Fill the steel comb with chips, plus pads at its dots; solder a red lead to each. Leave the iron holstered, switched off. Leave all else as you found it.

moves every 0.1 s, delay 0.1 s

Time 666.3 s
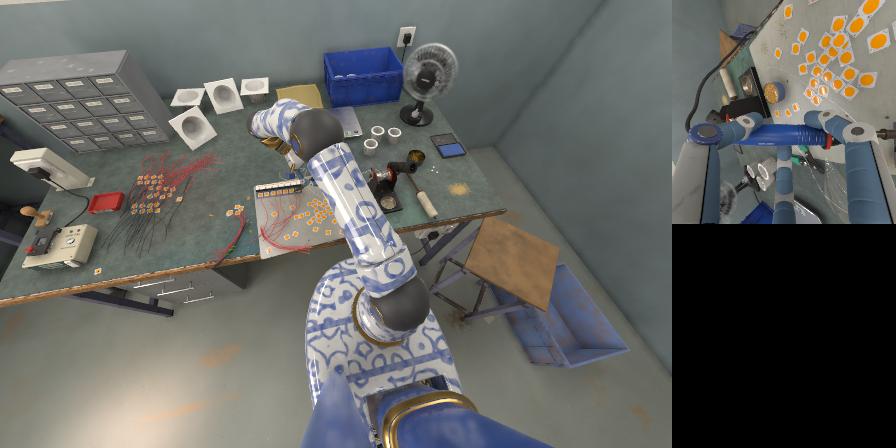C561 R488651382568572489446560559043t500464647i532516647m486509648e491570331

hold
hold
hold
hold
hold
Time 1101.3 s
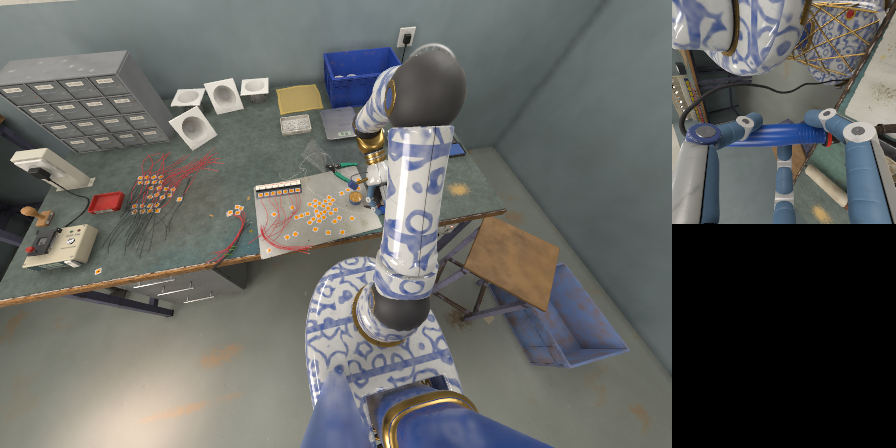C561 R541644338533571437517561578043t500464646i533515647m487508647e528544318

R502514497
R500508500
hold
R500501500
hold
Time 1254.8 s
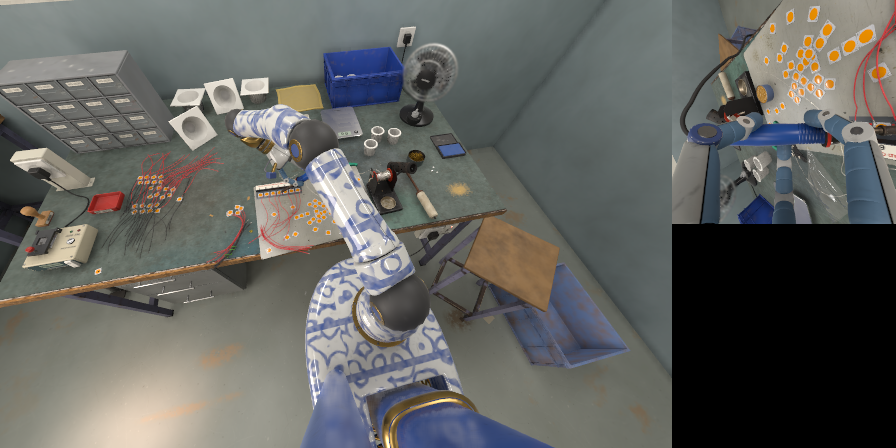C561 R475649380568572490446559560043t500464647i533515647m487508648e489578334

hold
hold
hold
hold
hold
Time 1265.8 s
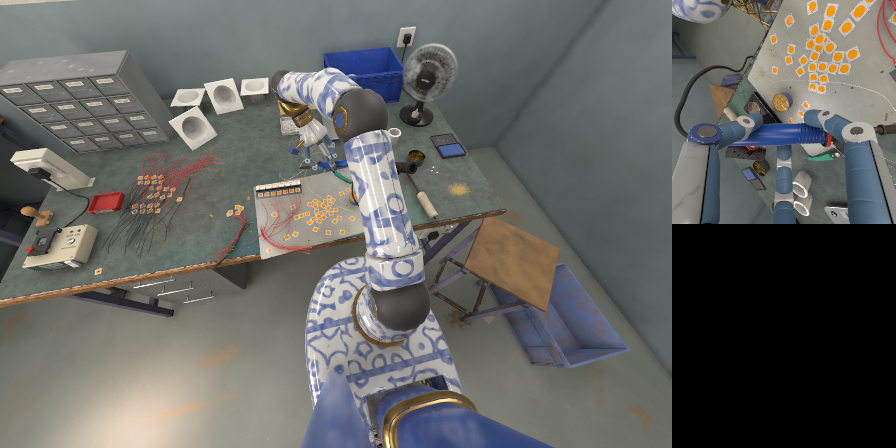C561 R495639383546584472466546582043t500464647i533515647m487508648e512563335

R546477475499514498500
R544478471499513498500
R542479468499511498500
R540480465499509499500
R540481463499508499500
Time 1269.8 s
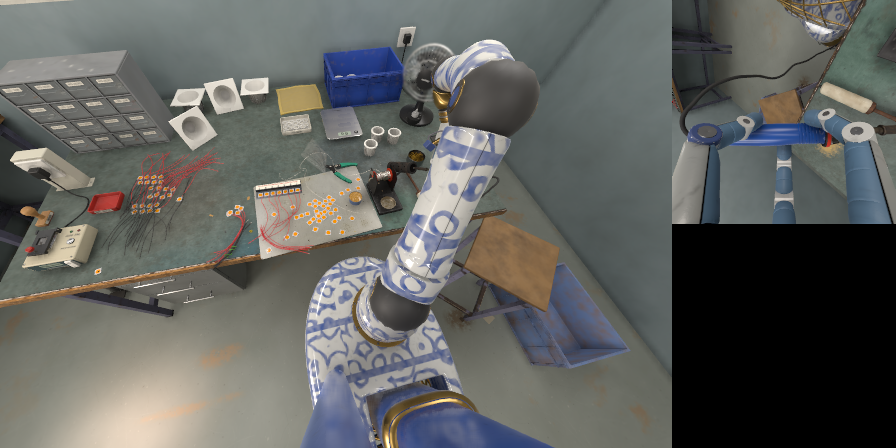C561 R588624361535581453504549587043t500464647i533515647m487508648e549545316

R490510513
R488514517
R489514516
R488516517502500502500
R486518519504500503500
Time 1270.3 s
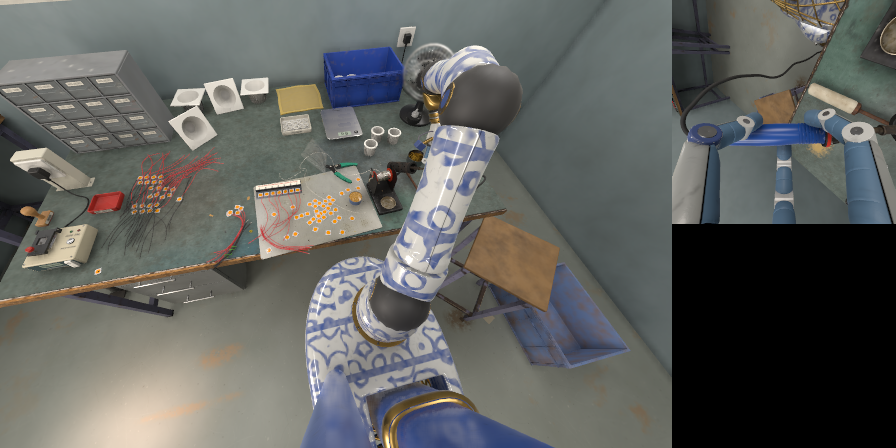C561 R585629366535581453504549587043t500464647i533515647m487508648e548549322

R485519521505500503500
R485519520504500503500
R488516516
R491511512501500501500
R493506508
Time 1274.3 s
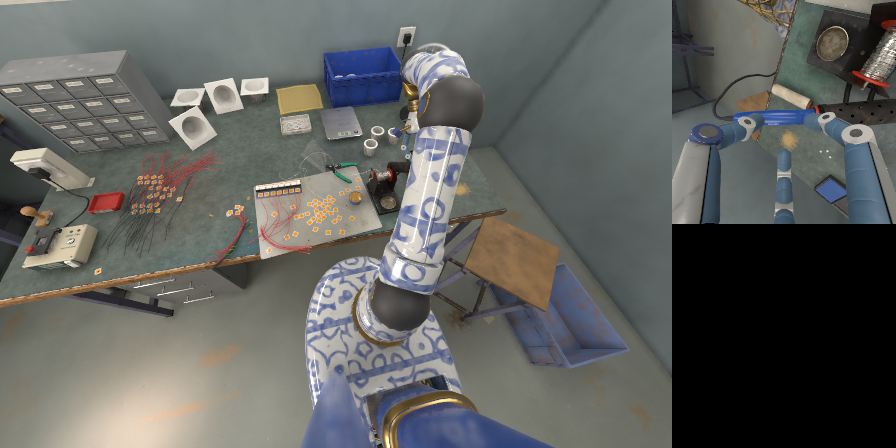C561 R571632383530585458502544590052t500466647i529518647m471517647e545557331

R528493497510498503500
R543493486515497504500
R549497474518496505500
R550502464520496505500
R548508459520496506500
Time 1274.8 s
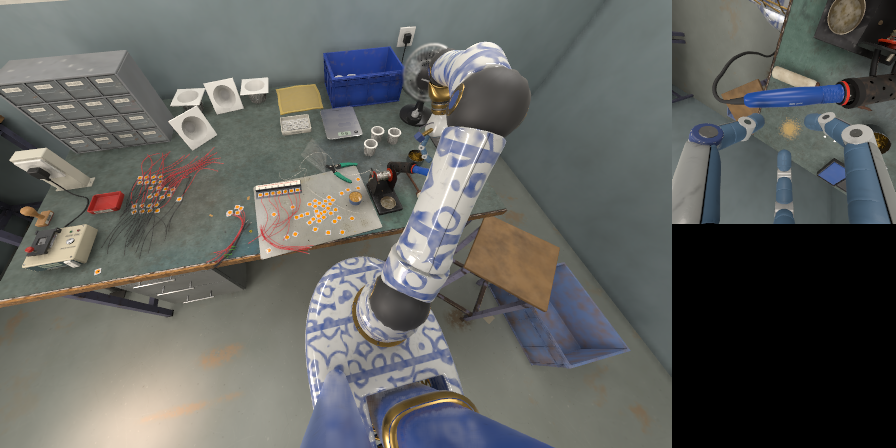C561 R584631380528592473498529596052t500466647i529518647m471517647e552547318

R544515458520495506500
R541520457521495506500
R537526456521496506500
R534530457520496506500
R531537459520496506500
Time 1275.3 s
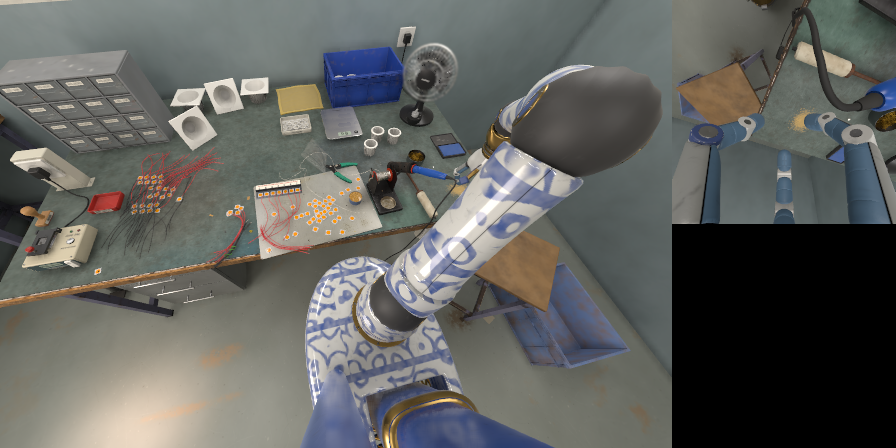C561 R608640357517598513488489599052t500466647i529518647m471517647e557536293

R528542460520496506500
R524548463520496506500e564529442
R519551467520496507500
R514554473521495507500
R510557480521495507500
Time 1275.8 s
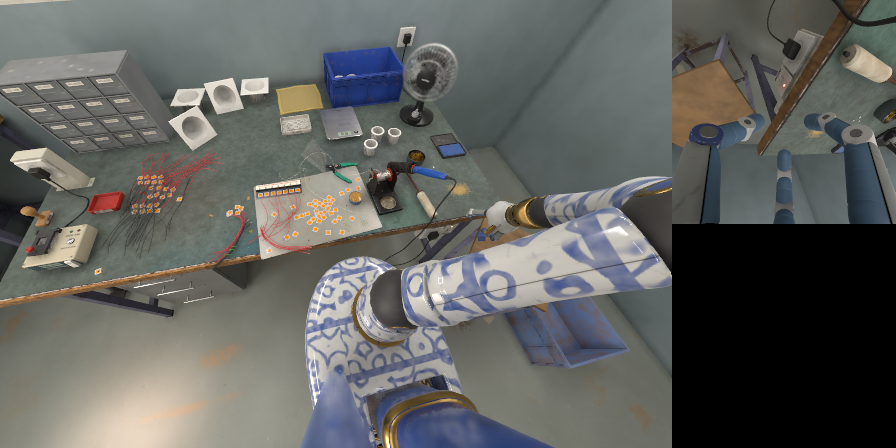C561 R621663338505588547485455588052t500466647i529518647m471517647e583547267

R506560487521496507500
R502562494520496507500
R498563502520496507500
R496562508519496507500
R496552512516496506500
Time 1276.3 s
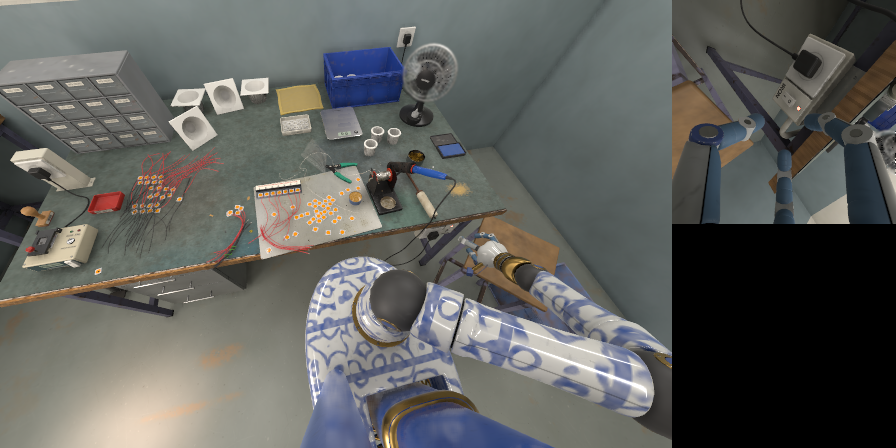C561 R623693334490566575487425564052t500466647i529518647m471517647e605595234

R496538513512497505500
R497521509507499503500
hold
hold
hold
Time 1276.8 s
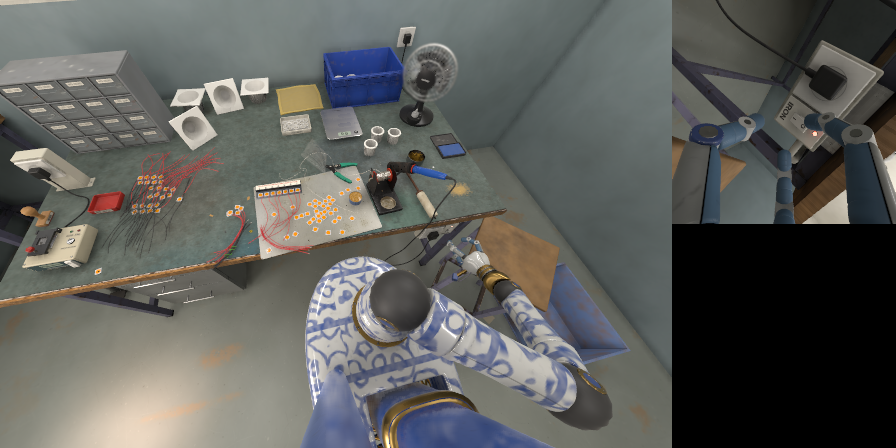C561 R621709339483549585490413548052t500466647i529518647m471517647e604625231

Rt500504501i499500501m500499500
Rt500520502i500501504m504497503
Rt500540498i490496507m508494507
Rt500555487i485494507m512492507
Rt500546483i486495504
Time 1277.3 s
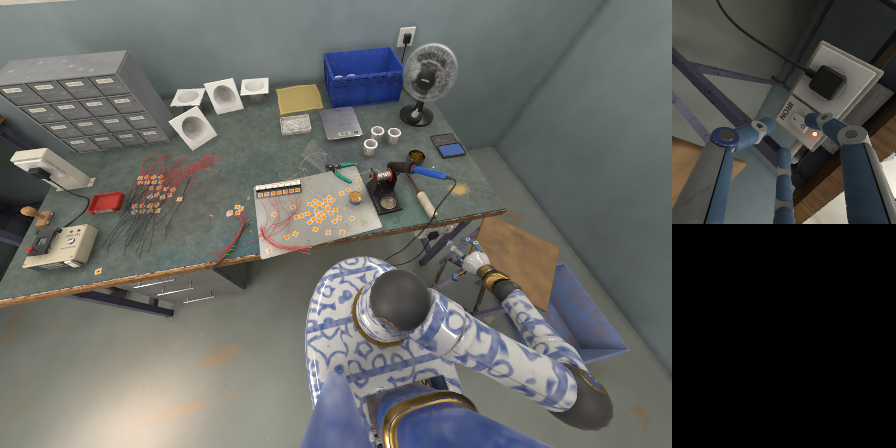C561 R621709339483550585490413549037t500486649i529519652m473515651e604625231

Rt500525487m507496501
Rt500507495i495498500m504497500
Rt500499501i497498499m503498499
Rt500494504i495496492m510494490
Rt500484509i496494476m507497476
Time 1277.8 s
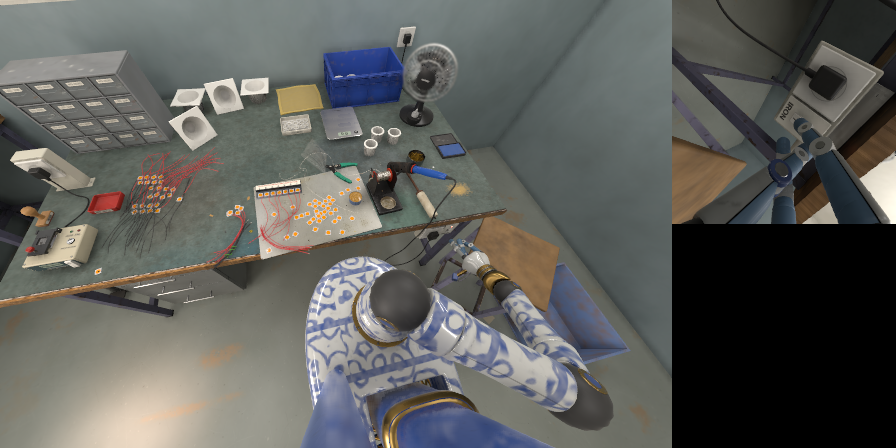C561 R621709339483550585490413549030t500529634i515514656m483509655e604625231

Rt500478510i503497460m499501461
Rt500479508i508501465m491506464
Rt500482508
Rt500490505i502503488m498504491
Rt500495502i502502495m498502497
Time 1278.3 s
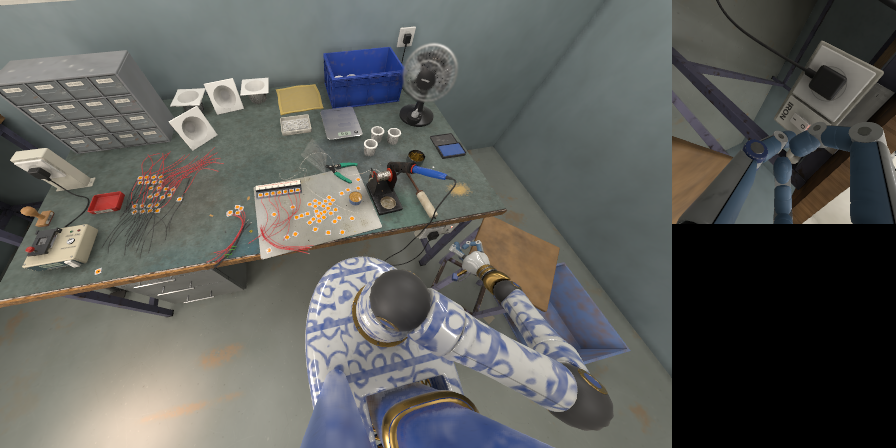C561 R621709339483550585490413549011t500508644i514507616m486507615e604625231

Rt500496501
R498497509
R496491525
R495490532
R495494526
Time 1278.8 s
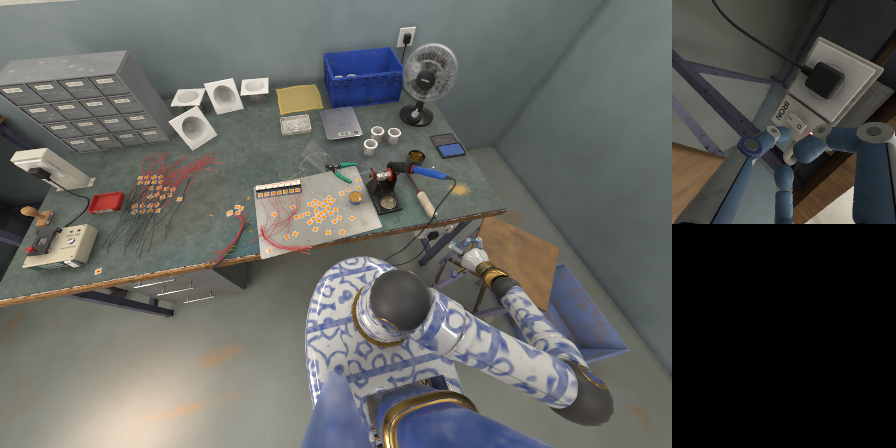C561 R621707343483550585490413549010t500500646i516510609m484509609e605624233

R496497517
R498499511
R498500509
R499500507
R498500506
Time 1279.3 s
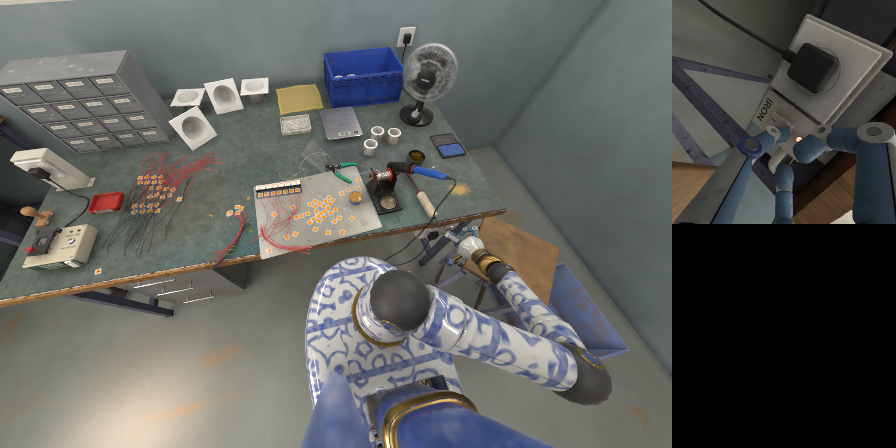C561 R619706352483550585490413549010t500500646i516510609m484509609e608624239

hold
R500500500
R501500494t500500501
R503502485
R505505477
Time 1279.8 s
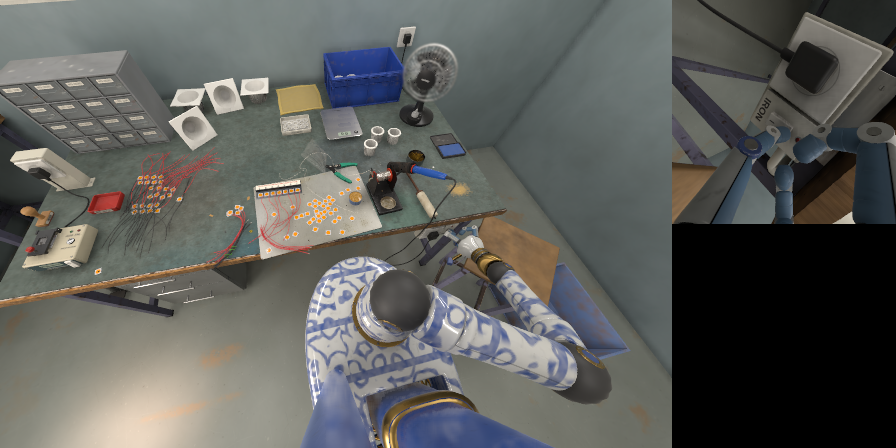C561 R619705352483550585490413549010t500500647i516510609m484509609e608624239

R505507474
R506508474
R504506480
R502503490
hold
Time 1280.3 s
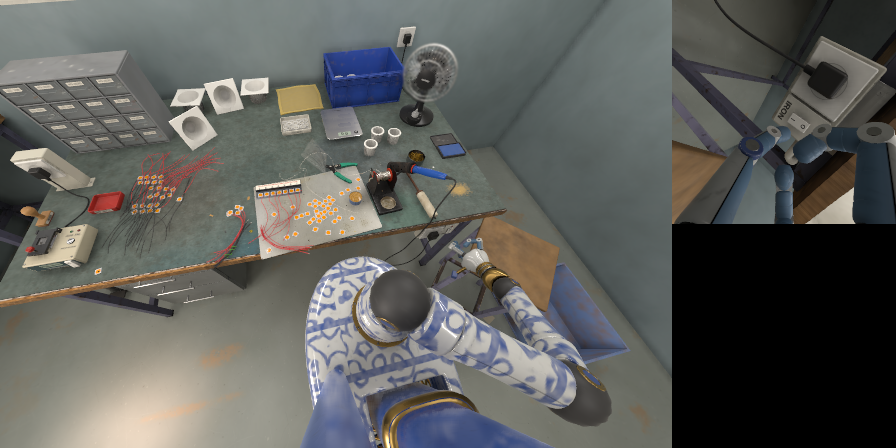C561 R621709340483550585490413549010t500500647i516510609m484509609e604625231

hold
hold
hold
R505493493
R511484485
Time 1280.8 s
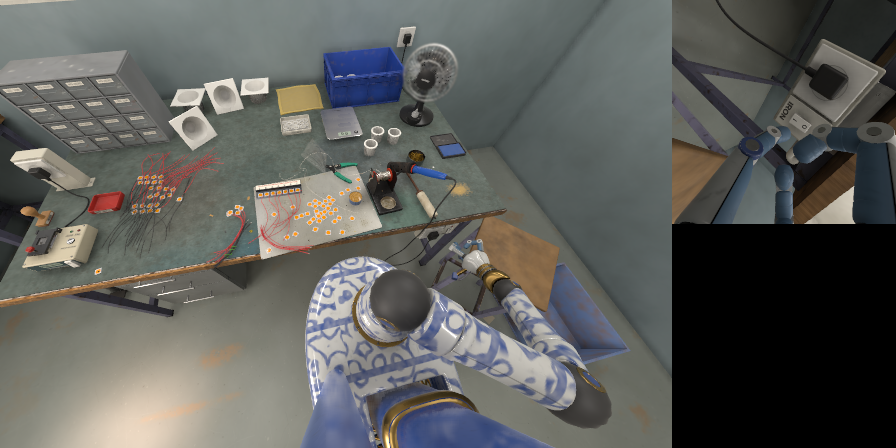C561 R621709339483550585490413549010t500500647i516510609m484509609e604625231

R518475477
R521471473e497471490
R520474475e497473492
R515480481e497483493
R508489490
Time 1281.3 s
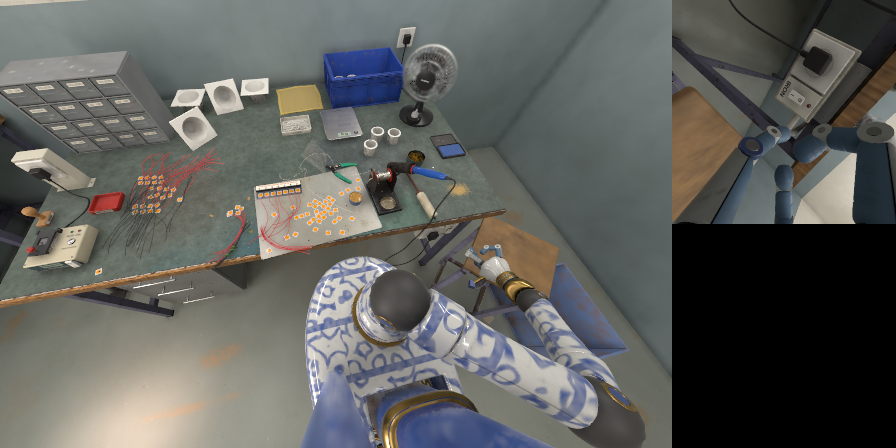C561 R630698328483550585490413549010t500500647i516510609m484509609e603614226

R503495496
hold
hold
Rt500499500
Rt500488504i503502511m497502511
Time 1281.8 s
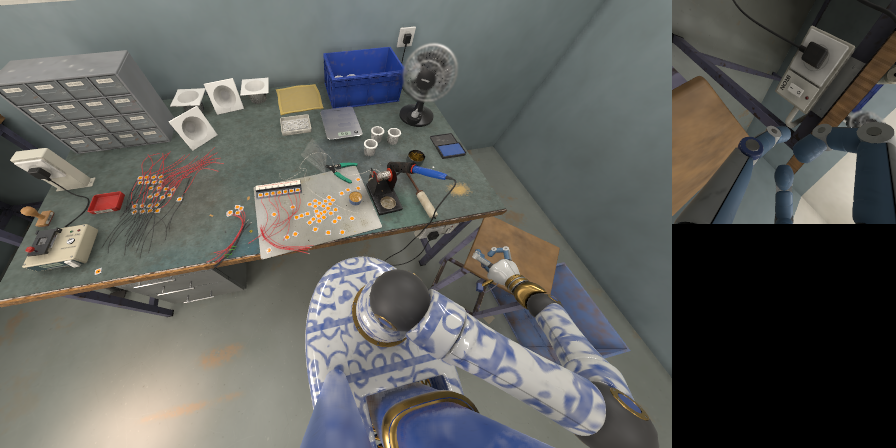C561 R632694326483550585490413549010t500500647i516510609m484509609e602612225

Rt500462508i517510530m483510530
Rt500440505i540523537m460523537
Rt500436496i548527525m452528525
Rt500458493i534519509m466520509
Rt500477493i519511499m481511499
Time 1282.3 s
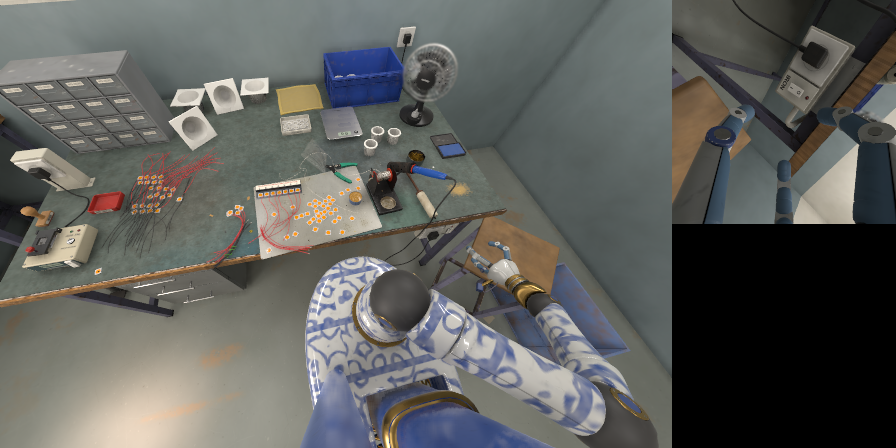C561 R632694326483550585490413549104t500441654i552530648m448530648e602612225

hold
hold
hold
hold
hold
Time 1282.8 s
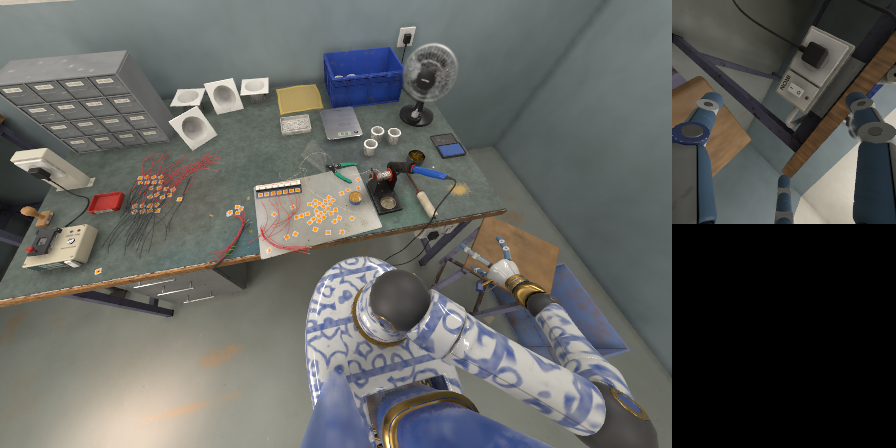C561 R632694326483550585490413549142t500418647i571541647m429541647e602612225

hold
hold
hold
hold
hold
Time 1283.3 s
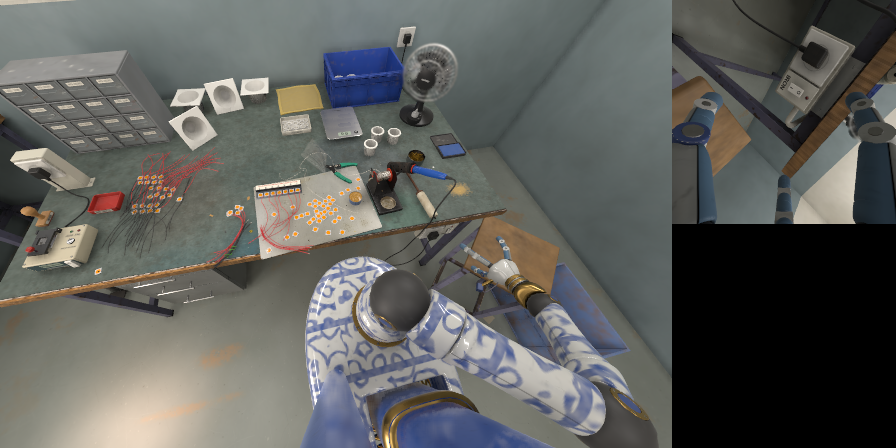C561 R632694326483550585490413549142t500418647i571541647m429541647e602612225

hold
hold
hold
hold
hold
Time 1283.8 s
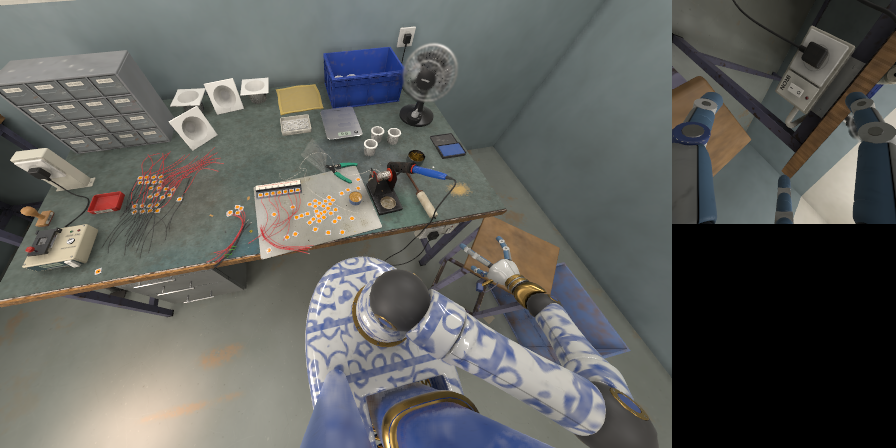C561 R632694326483550585490413549142t500418647i571541647m429541647e602612225

done
